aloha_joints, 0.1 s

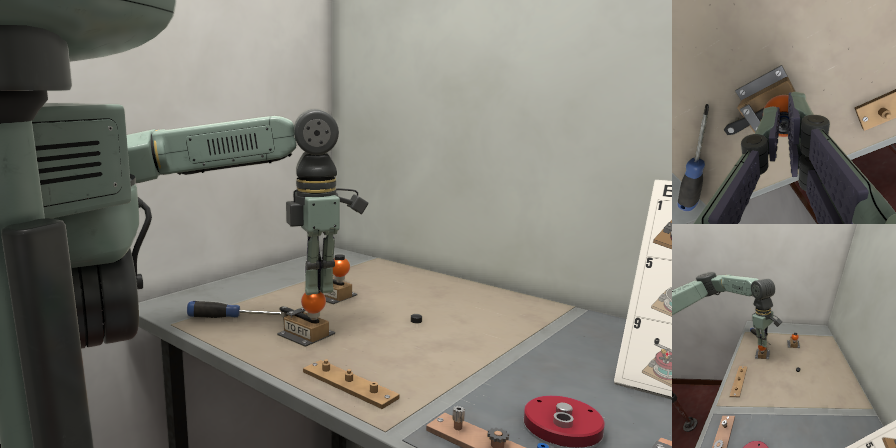R joints -59 100 78 110 77 97 -13, 679 20 98, 0 0 -100, -64 -77 0, 7. Torso joints 586. Camera -93 -492 409, 83 51 -22, 52 -85 0
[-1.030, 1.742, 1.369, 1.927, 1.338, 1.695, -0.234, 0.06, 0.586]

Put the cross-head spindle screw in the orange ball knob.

[-1.030, 1.742, 1.369, 1.927, 1.338, 1.695, -0.234, 0.14, 0.586]
